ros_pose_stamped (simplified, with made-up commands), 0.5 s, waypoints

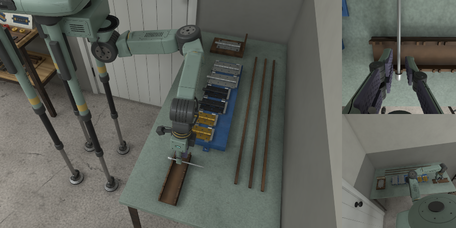R 597 -392 55, 0 0 -100, -15 -99 0, 20. Base. Camera 646 -913 869, -11 66 -75, 99 16 0
pose: {position: {x: 0.5966, y: -0.3918, z: 0.0547}, orientation: {x: 0.997, y: -0.073, z: -0.002, w: 0.000}}
gripper: {position: 0.0200}
base: {forward: 0.0000, left: 0.0000, turn_left: 0.000}

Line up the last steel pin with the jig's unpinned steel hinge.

pose: {position: {x: 0.5970, y: -0.3914, z: 0.0375}, orientation: {x: 0.997, y: -0.073, z: -0.002, w: 0.001}}
